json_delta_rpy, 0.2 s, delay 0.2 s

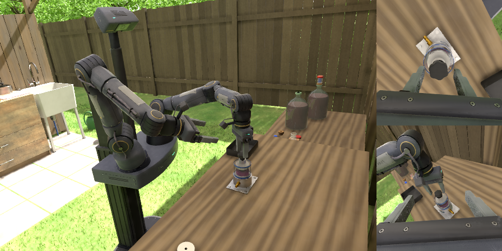R 477 -216 1176, 62 68 -38, 64 -72 -25, 100. L 572 -50 1014, 0 0 -100, -57 82 0, 56. Base. Camera 753 -1051 1560, -36 85 -37, 93 36 -8

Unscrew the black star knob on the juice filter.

{"right": {"position": {"x": 27.3, "y": -5.1, "z": -30.1}, "rotation": {"roll": -4.3, "pitch": 0.8, "yaw": -6.6}}, "left": {"position": {"x": -0.1, "y": 0.2, "z": -6.0}, "rotation": {"roll": 0.0, "pitch": 0.0, "yaw": -21.7}}}
